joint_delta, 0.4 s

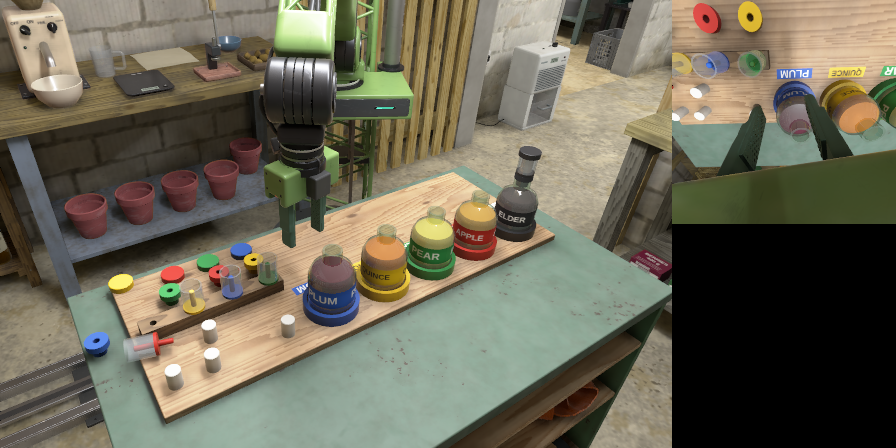R joints 8 45 82 0 52 -49, 966 -127 142, -1 0 -100, -66 75 0, 51. Torso joints 649. Base. Camera 1640 -140 638, -81 8 -58, 8 100 2

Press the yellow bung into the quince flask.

R550489578498431545500 B500500500
